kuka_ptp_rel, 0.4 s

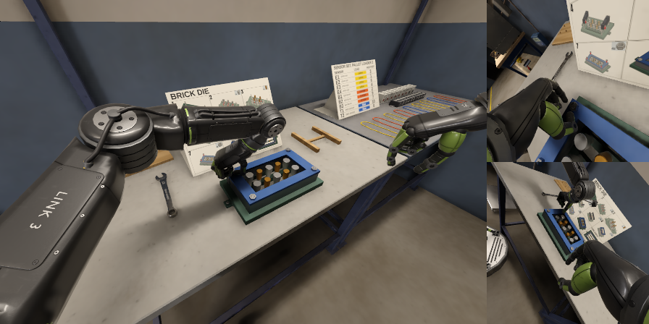R joints 100 78 -67 97 119 -92 -32, 401 -358 201, 0 0 -100, 50 87 0, 19, tips 15 23 124, 15 71 126, 7 43 74, -10 40 66, -21 40 60. L joints 106 -1 -106 66 94 -114 151, 510 41 64, 0 0 -100, 0 -100 0, 12, tips 18 -27 107, 17 -65 108, 7 -44 74, -10 -40 66, -21 -39 59. Torso joints 308. Base. Camera 109 -4 439, 78 0 -62, 0 -100 0

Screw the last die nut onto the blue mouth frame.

R: PTP_REL {A1 0.03, A2 -0.17, A3 -0.02, A4 -0.30, A5 -0.03, A6 -0.11, A7 -0.08}
R: GRIP(19.2)
L: PTP_REL {A1 -1.16, A2 -3.00, A3 0.01, A4 -7.07, A5 -2.00, A6 -0.21, A7 -4.26}
L: GRIP(10.9)
SET_torso({t1 -0.8})
